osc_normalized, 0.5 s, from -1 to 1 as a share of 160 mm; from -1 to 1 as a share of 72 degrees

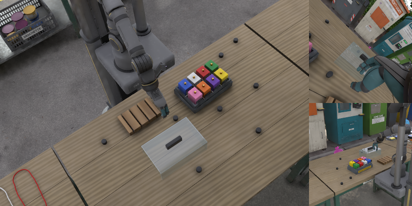R 431 -64 128, -2 0 -100, 98 -17 -2, 32, tips 13 17 104, 20 62 105, 6 62 105. Base. Camera 1025 -375 1285, -47 23 -85, 57 81 -10

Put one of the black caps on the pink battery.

[-0.281, -0.767, -0.072, 0.002, -0.002, -0.133, 0.21, -0.001, -0.016, -0.002, 0.000, 0.006, -0.002, 0.000, 0.006, -0.002, 0.000, 0.000, 0.000]
